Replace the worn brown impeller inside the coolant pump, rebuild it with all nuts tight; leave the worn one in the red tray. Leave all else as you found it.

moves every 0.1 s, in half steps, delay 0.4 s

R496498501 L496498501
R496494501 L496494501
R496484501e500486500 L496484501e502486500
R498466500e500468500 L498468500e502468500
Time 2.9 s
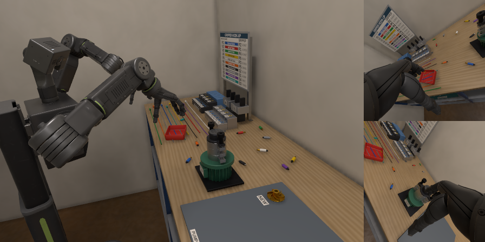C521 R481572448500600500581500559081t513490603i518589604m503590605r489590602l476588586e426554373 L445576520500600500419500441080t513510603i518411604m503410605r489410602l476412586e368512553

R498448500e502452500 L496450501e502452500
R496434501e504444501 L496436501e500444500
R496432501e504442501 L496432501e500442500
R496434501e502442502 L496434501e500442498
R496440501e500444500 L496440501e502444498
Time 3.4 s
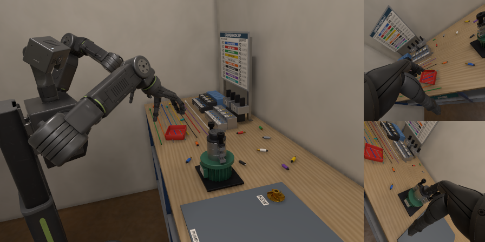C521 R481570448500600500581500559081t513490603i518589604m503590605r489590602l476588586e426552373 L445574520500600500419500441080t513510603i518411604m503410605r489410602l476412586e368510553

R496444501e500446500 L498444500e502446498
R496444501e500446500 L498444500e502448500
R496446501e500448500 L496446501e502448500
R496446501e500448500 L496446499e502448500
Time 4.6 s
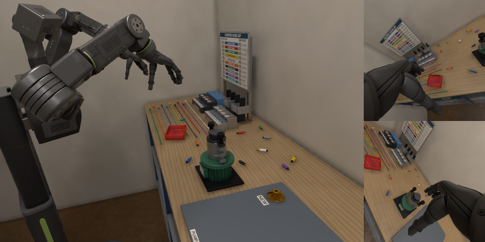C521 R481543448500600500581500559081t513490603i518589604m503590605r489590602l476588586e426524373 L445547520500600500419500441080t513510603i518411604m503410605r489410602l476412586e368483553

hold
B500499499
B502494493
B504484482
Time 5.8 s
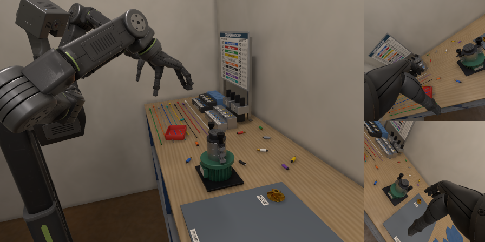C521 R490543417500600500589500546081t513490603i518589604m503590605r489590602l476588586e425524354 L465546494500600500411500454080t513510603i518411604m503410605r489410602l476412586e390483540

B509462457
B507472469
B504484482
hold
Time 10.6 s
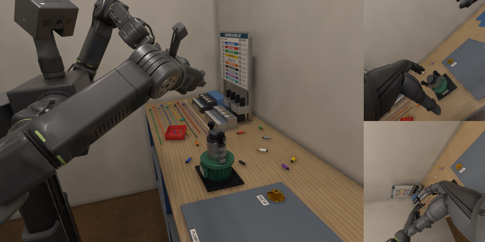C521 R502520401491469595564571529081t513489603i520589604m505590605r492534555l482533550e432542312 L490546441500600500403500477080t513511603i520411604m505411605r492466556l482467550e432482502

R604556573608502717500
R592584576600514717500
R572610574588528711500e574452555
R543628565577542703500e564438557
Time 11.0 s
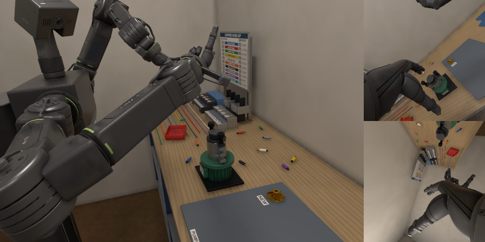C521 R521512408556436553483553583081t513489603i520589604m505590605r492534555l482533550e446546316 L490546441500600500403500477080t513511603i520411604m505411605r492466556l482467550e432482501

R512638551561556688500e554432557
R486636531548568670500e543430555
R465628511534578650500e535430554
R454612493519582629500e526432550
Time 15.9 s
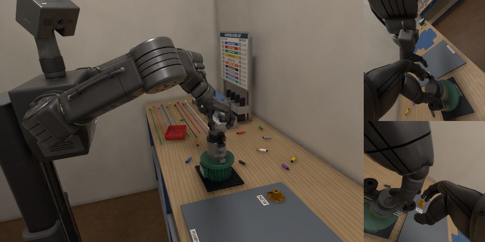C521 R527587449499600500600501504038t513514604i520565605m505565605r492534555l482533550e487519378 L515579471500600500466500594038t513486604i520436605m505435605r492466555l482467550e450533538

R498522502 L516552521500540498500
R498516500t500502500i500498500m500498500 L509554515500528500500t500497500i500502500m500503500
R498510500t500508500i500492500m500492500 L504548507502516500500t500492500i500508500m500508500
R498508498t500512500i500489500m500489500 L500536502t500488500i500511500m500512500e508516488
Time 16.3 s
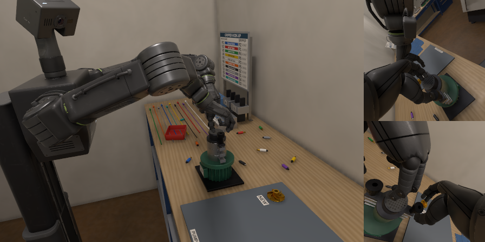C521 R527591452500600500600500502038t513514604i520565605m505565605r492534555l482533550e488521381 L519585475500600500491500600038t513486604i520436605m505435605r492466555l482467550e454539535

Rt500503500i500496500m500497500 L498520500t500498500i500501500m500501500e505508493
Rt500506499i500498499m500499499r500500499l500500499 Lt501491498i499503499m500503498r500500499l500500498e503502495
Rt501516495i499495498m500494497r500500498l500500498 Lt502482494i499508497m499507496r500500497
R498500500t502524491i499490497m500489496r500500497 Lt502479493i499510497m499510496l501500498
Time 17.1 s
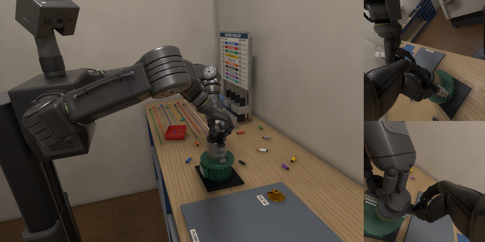C521 R527595452500600500600500502022t513523604i519556604m505557604r492534554l482533549e489523382 L521595478500600500508500600021t513476604i520443605m505443604r492466553l482467549e458547530

Rt501521493i499490498m500488496r500500498l500500498 L497500496t503476491i498512496m500511496r500500498
Rt501524491i498490497m500487495r500500498 Lr500500498l500499498
Rt500517495i499494498m500490497r500500498l500501498 Lr500499498
Rm500491497r500501498 Ll500499498
hold
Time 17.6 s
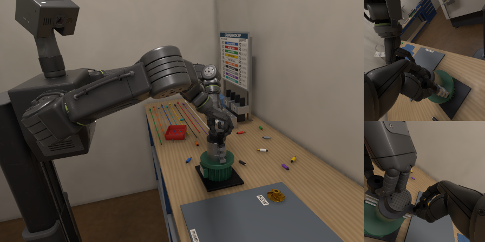C521 R527595452500600500600500502019t513523604i520554605m505556605r492533550l482533545e489523382 L521595478500600500508500600019t513477604i520444605m505445605r492466550l482466545e458547530

Rl500501499
Li498511497r500499499
hold
Rr500501499
R498500498500476500500 L498500498500474500500
R498500498500430500500e496506450 L498500498500430500500e468480545
R497500496500390500500 L498500498500390500500
R497500496502368502500t501520493m500489496r499501500 L498500498500368500500e451428552
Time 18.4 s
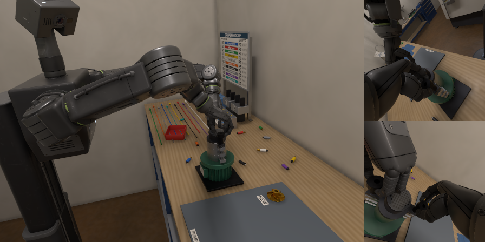C521 R527595452500600500600500502020t513523604i520554604m505557605r492534548l482535543e489523382 L521595478500600500508500600019t513477604i520444605m505445605r492465547l482465543e458546530

R499500496502364502500t501524491i498492498m500487495 L497500496498364498500
R502500498504368499500t501524491i498491498 L497500496496370499500
R504500499504374497500i498490497m500486495e509584464 L495500497498378498500e492414481
R504500499504372499500 L495500497498374498500e507454474
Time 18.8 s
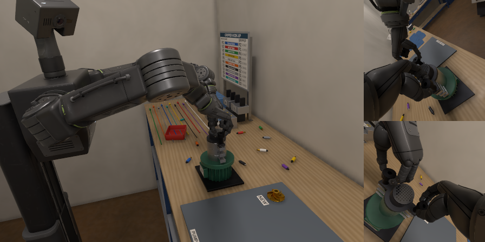C521 R527595452499600499588502548019t513524604i520554604m505557605r492535547l482535543e488524372 L521595478499600502460498592019t513477604i520444605m505445605r492465547l482465543e452541538

R504500499504364501500t501525490i498492497 L497500496500364498500
R502500500504356501500 L500500498499356496500
R500500502507356503500t498521493i499493498m500491497e520564590 L500500498499358496500t504482494i498510497m500511497e550486421
R500500502507394503500t498508498i500497499m500496499 L500500500500396498500t501493498i499504499m500504499
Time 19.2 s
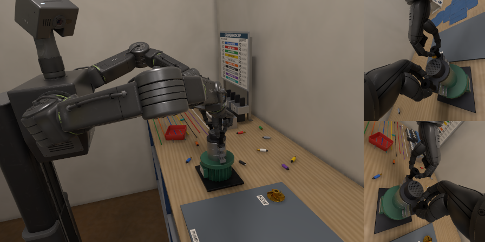C521 R527595452500600498534502594019t515523604i520553605m504556605r491536547l482535543e489534365 L521595478498600501409498542019t511476604i520444605m504443605r492465547l482465543e449526537

R499500504504446501500t498499500i500499500m500501500 L500500500502448498500t499500500i500499500m500499500
R499500504502520500500t498498500i500501500 L500500500502520500500t500501500e495498507
R498500502500582500500t498498500i500501500m500502500 L498500500502580500500t501501500i500498500m500498500
R498498500500620500500t499499500i500502500m500503500e483446424 L496500501500620500500t501501500i500497500m500497500
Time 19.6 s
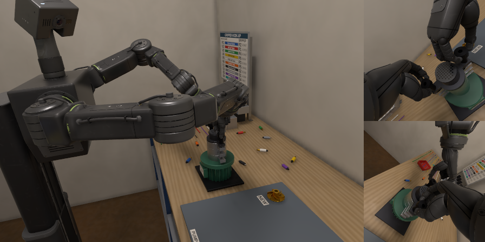C521 R527595451500600498466502594019t517523604i520554605m504556605r491536547l482535543e491545372 L521595478500600499403499475019t511475604i520443605m504443605r492465547l482465543e453525530

R496498501500634500500t499496500i499504500m500506500r500500501l500500501 L494498501500634500500t500505500i500495500m500495500r500500501l500500501
R494496501502632500500t498494500i499507500m501506500l500500502 L496496501500634498500t501508500i500495500m500495500
R492496502504628499500t498495500r500498505l500499502e482402502 L500494502497630496500t502507500m501497500r500501505l500502504
R492496502504626499500t498498500r500499503l501498505e488426521 L502494502497628496500t502503500r500501504l500501503e500598531
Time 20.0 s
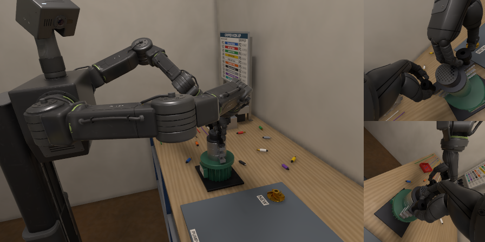C521 R528595452500600499486501599026t516519604i521557605m504558605r491536547l482535543e491543370 L521595477499600500400499495025t511479604i520441605m504440605r492465547l482465543e452524531

R494496501504632499500t498500500 L502496502496634499500
R498496502502640498500t499507500i500495500m500495500r500500504l501499504 L500498502496640499500t500494500i500505500m500505500r500501504l501500504
R502496502501644496500t499512500i500489500m500490500l500500502 L500498500494646501500t500488500i500511500m500510500
R502496502499624494500t500506500i500494500m500494500e508484590 L497498496494626499500t500497500i500501500m500501500e556552430
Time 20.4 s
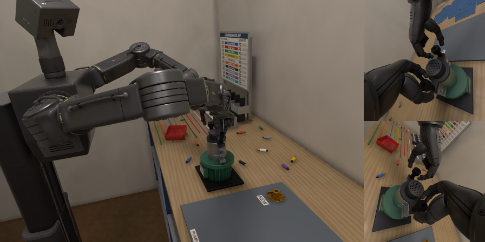C521 R527595452499600498549502587037t514514604i520563605m505563605r491534550l482534545e488531366 L520595477499600502418498557037t512486604i520436605m505436605r492465551l482467546e449528538

R500496500499580496500t500507498m500497499 L495498495494580499500t501489498i499505499m500505499r500500499l500500499
R498496498499516496500t502516495i499496498m500494497r500500498l500501498 L495498495496516499500t502481494i498509497m500508497r500500498l500500498
R496496499500448498500t504526491i499491497m499490496l501500498 L495498497498446500500t503474491i498513496m500512495r500500497
R498496498500396498500t504525491i499491497m499489496r500500498l501500498e495514432 L495496497500396502500m500509496l500500498e458464557
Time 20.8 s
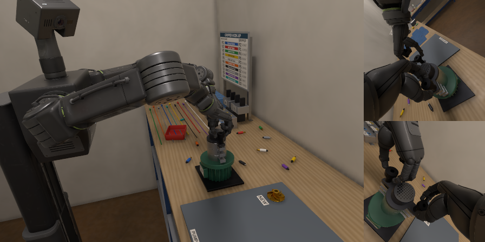C521 R527595452498600501598502520023t512521605i520556605m505557605r491534555l482533550e488524377 L521595478500600502489498599024t512479604i520442606m505442605r492467555l482467550e455547533

R497496496500370500500t504525491i499491498m500488496r500500498l501500498 L495496497500370500500t504475491i499512497m499510497r500500498
R500496498500364500500i499490497r500500498 L495496497498366498500r500500498l501500498
R502496498502368498500t501524491m500487495r500500498l500500498 L495496497496370499500r500500498e477406507
R502496502504372497500t500523491r500500498l500500498e511586465 L495498497496374499500t505475490m500509496r500500498l500500498e493424487
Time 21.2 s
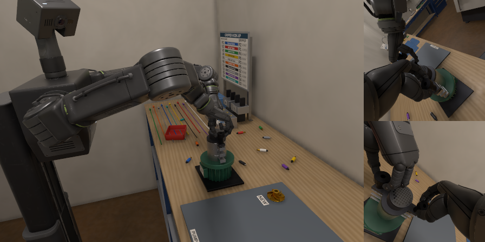C521 R527595452499600500595501531019t513524604i519554604m504557604r491534553l482533548e488524375 L521595478500600501478499597020t511477604i519444605m506445604r492467552l482467548e454546536

R502496500504370499500r500500498 L495498497498370498500
R502496500504364501500 L497498496500364498500i498512496m500510496r499499498l500500498
R500496500504356501500t498525490m501490496r500501498l500501498 L500496498499358496500
R498496502507358503500t497521493i499492498m500492497l500500499e520560592 L500496498501360496500t506481494i498511497m500510497e551478419
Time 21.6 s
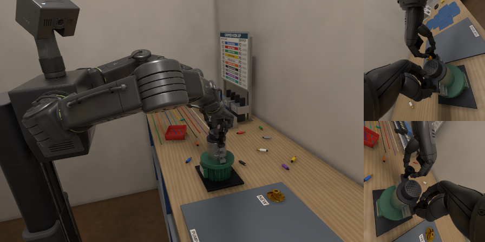C521 R527595452499600498556502583019t515524604i520555604m504556605r492534551l482533546e487527367 L521595478499600501423499564019t511477604i520444605m504445605r492467550l483467546e449535540

R498496502507396503500t498508498i499497499m500497499r499500500 L500496498501396496500t502493498i499504499m500504499r501500500
R498496502504448501500t499499500i499500500m499500500r500499501l500500501 L500496498502448498500t499500500i500500501m500499500r501501501l500500501
R498496502502520500500t499499500i500501500m500501500l500500501 L498498498502520500500t499501500i500499500m500498500
R498498502500580500500t498499500i500501500m500502500e488474441 L498498498502580500500t500501500i500498500m500498500e472504544
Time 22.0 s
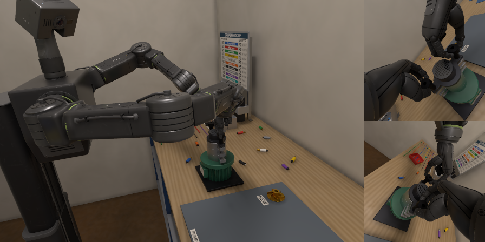C521 R527595451500600498474502597019t517524604i520555604m505555605r492535548l482534544e491545372 L521595478499600499401499484019t511475604i521443605m505444605r492466548l482467544e453527532

R496498501500620500500t498499500i500502500m500503500 L496498501500618500500t501501500i500497500m500498500
R494498501500634500500t498495500i500505500m500505500r500500501l501500501 L496498501500634500500t501505500i500495500m500495500r500500501l500500501
R494496501502632500500t497493499i500508500m500506500r500500502l501499502e480404473 L496498503498634498500t502508500i500495500m500494500r500500502
R494496501504628499500i500506500m501505500l501499502 L500496502497630496500t502506500m501496500r499499504l500500501
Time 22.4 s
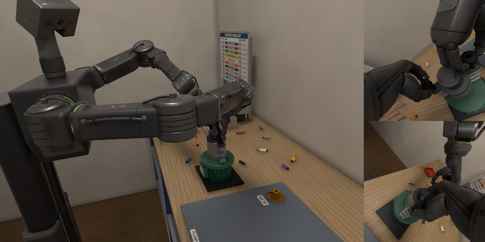C521 R528595452500600499469501595024t518520605i520557605m504556605r492534549l482533545e491545373 L521595477499600500403499477024t509478604i520442605m504441605r493467549l482467545e454526530

R494498501502626500500t498498500i500502501r500501503l500499502e488424521 L503494504497628494500m501499500l500500501e499588527
R494498501502632500500r500500503 L502496502495632497500r499500503l500500501
R498496500502640498500t499506500i500496500m500495500r500500504l500501503 L500498502496640499500t501494501i499506500m500505500r500500503l500500504
R502494502501644496500t499512500i500491499m500489500e508480584 L500498500496646501500t501489501i499512500m500510500
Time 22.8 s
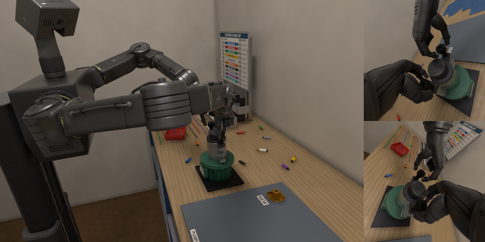C521 R528595452500600498533502594035t515515604i520563605m504562605r492534551l482533546e489536366 L520595477498600501409497541035t511484604i520437606m505436605r493467551l482467546e450528537

R502494500501624494500t499503500i500497500m500498501 L497498496494626499500t501498500i500502500m500502500
R500496500499580496500t500509498i500495499m500498499r500500499l500500499 Lt501490498i500506499m500505499r500500499l501500500
R498498498499516496500t502517495i499492498m500495497r500500497l500500498 L495498495496514501500t501481494i499510497m500508497r500500497l500500498
R498498498498448498500t503525491i499488496m500490495e497506466 L495498497500446500500t502473490i498514495m499513495l501500498
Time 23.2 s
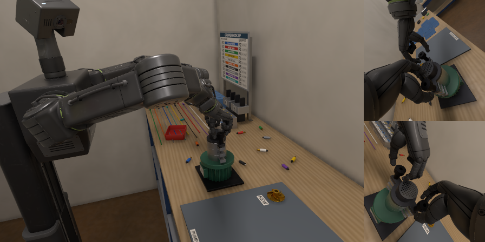C521 R527595452498600500593502538028t513519604i520560605m505559605r492534555l482533549e488524374 L521595478500600503471498596027t513480605i520442606m505440605r492466555l482467549e453545537

R497498496500398498500r500500498l501500498 L495498497502398502500m499510496r500500497l501500498e456464556
R497498496500370500500t502524491i499489497m500489496r500500498l501501498 L495496497500372500500t504474490i498513496m499510496l501500498
R499496496500364500500r500500498 L495496497498366498500t505474490r500500498
R502496498502368498500t501522492r500500498l500500498 L495496497496368499500t506474490r500500498l500500498e476410511
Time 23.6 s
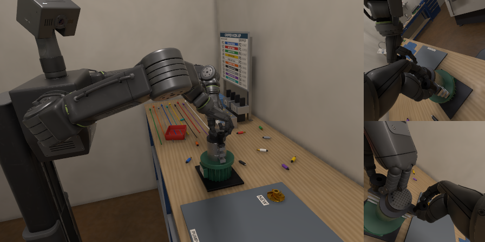C521 R527595452499600500599501515020t513523604i520555604m505557604r492534553l482533548e489524378 L521595478500600500494500600020t512477604i520444605m505445604r492466553l482467548e456548533

R504496499504372497500r500500498l500500498e510586466 L495496497496374499500r500500498l500500498e493432493
R504496499504370499500 L495498497498372498500
R504496499504362501500t501524491m499490497r500501498l500501498 L497498496500364498500i498514495r500499498l500499498
R502498500504356501500e522586561 L500496498502358498500e545476436
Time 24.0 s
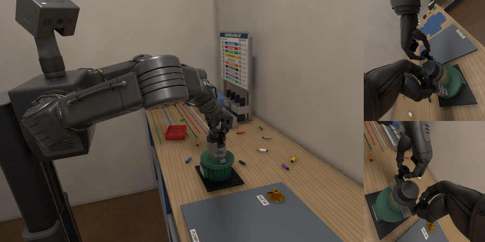C521 R526595452498600498570503571019t513524604i521554604m505557604r492534551l483534546e488526369 L521595478499600502435498576019t511477604i520444605m504445604r492466551l483467546e450541540

R500498502506356501500 L500496498501358496500t507476491i498515495m501512496e553470416
R498496502509392502500t496524491r500501499l500501499 L500496498501394496500
R498496502507436503500 L500496498504438497500i498516495r499499499l500499499
hold
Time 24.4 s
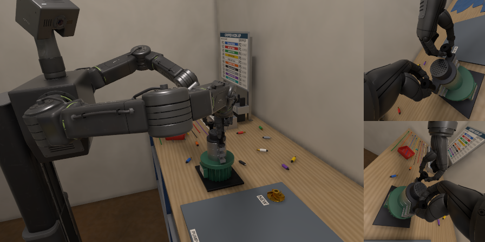C521 R527595452500600497505503600019t517523604i521553604m505555604r492534549l482534544e489539366 L521595478498600500401498513019t510475604i520443605m504444604r492466549l482466544e450531538

Rt494523491r499501499
hold
Lt508475490i498515495m499512495r500499499
Rt496513496i498494498m501495498 L498498498500502500500t505486496i499508498m499507498r500499500
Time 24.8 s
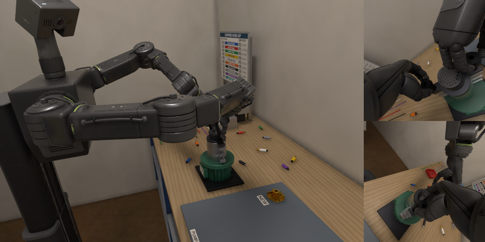C521 R527595451500600500451500587018t518524604i521554605m504555604r492535548l482535543e492547377 L521595478500600499409500459019t511476604i520444605m506444605r492465548l482465543e456527528

R499498504502502500500t500501500i500499500m500499500 L498498498500504500500t500499500i500501500m500501500r500500501
R499498504500526500500t501499500i500501500m500501500r501500500 L498498498500526500500t499501500i500499500m501499500r500501500e491496514
R501498504500568500500t500499500i500502500m499502500e492478449 L498498498500568500500t500501500i500499500m501498500e492498512
R498498500500606500500t499499500i500502500m500503500 L498498498500608500500t500501500i500498500m500498500
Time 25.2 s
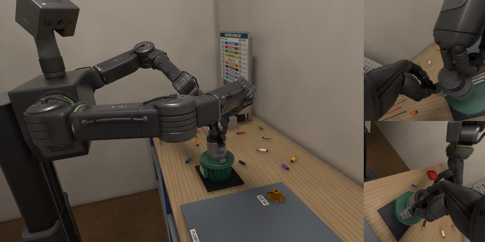C521 R527595451499600500450500586019t517523604i521554605m504555604r491536547l482535542e492547378 L521595478500600500409500458020t511476604i520444605m505444605r491464547l482465542e456527527

R496498499500628498500t499499500i500502500m500503500 L496498501500630500500t500502500i500497500m500498500
R494496499502634500500t498494499i500507500m500507500r499499501l500499501e478414449 L494498503498636500500t501508500i500494500m500494500r500500503l500500502
R494496503504630499500t497494500i499508500m501505500r500498505l500498504 L499496504498632498500r500501503l500501503
R494496501504626499500t497496500i499506500r499500504l500499503e485416509 L503494504497626496500t501505500m500496500r500501506l501502505e490578534
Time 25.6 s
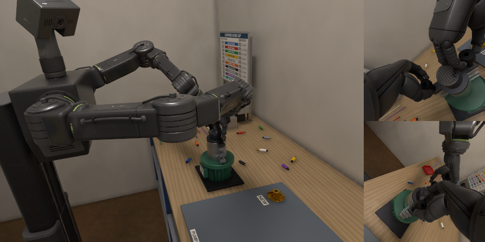C521 R528595452500600499469501595024t518520605i521556605m504557605r492536547l482535542e492546375 L521595477499600500403499477024t511479604i520442606m506441605r491465547l482465542e455526529

R494498501504628499500t497499500i499502500r500499503l501499505 L505496503497630496500t501501500m500499500l500501503
R496498501502636500500t498503500i499498500m500499500r500499505l501499505 L500498502496636499500t501496500i500503500m500503500r500500505l500501504
R500496502502642498500t499509500i500492500m500493500 L500500500496642499500t501490500i500509500m500509500l500501503
R502494502501642496500t499511500i500489500m500489500r500500503e510486592 L497498496494640499500i500509500m500510500
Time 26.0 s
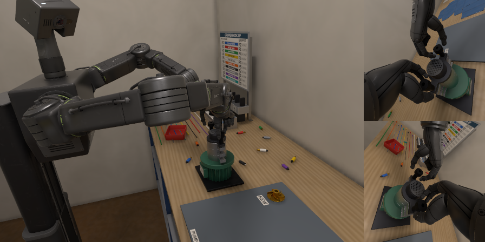C521 R527595452500600498541502591036t515515604i521564605m505563605r492534550l482534545e488533366 L520595477498600501413497550037t512485604i520436606m506436605r492466550l482466545e449529538

R500494502501604494500t500501500i500499500m500500501 L495498495494604499500t500495499i499503499m500503499r500500499
R498496500499552496500t501505498i500500499m500499499r500500499l500500499 L495498495496552501500t501490497i499504498m499503498r500500498l500499498
R498496498500480498500t503513496i499497499m500497498r500500497l500500498 L495498497500480500500t501483495i499507497m499505497r500500497l501500498
R497498496498420500500t502517495i499494498m500493497e496508448 L496498499502418500500t501483495l501499498e465476548
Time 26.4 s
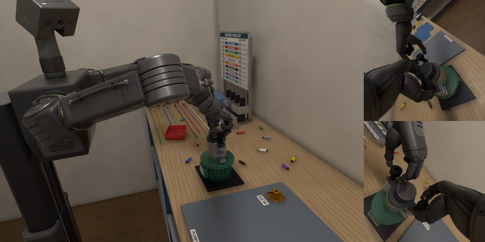C521 R527595452498600500596502529024t513521604i520558605m505558605r492533555l482533550e488525375 L521595478500600502480498598024t513479605i520443606m506443605r492466556l482467550e454547535

R497498496500380500500t501513497i499496499m500495498r500500497l501500498 L495496497502380500500t501483495i499508498m500505498r500500498l501499498
R499498496500364500500t499514496i500497499m500494498l501500498 L495496497500366500500r500500498
R501498496502366498500m500493498r500500498 L497496496496368499500r500500498l500500498e468418525
R502496498504372497500t499514496i500494499m500491497r500500498l500500498 L497496496495372497500m500506498r500500498l500500498e484422503
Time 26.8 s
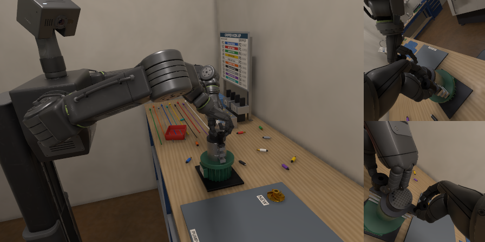C521 R527595452499600500599501515022t514523604i519556604m505558605r492534554l482533549e489524379 L521595478500600500494500600021t512478604i520444605m505444604r492466553l482467548e456549532

R504496499506372497500r500500498l500500498e511592475 L496498499497374496500t504484495r500500498
R504496499504366499500 L498498498500368498500
R504498499504358501500t498516495i499496499m500493498r500501498l500500498 L498496498500360498500t505485496m500507498r500499498l500500498
R502498500505354503500e522574581 L500496500502354498500
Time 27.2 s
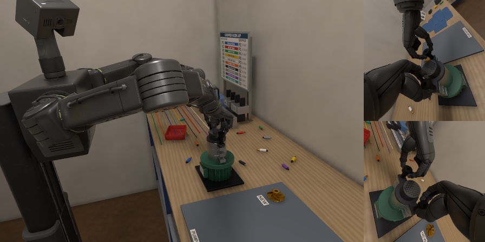C521 R526595452498600498563503577020t514524604i520555604m505558604r492533551l483533547e488527368 L521595478499600501429498570020t511477604i520444605m505444604r492466551l482466546e449539540

R500496502507374503500t497509498i499498500m500496499 L500496500501374496500t503492498i499505499m500505499r500500499l500500499e550480423
R499496504507420503500t499500500i500499500m500499500r500499501l500500501 Lt499500500i500501500m500501500r500501501l500500501
R499498504504484501500t499498500i500500499m500501500 L500498500502484498500t499501500i500499500m500499500
R499498504502552500500t498498500i500501500 L498498500502554500500t500501500m500498500e479496529
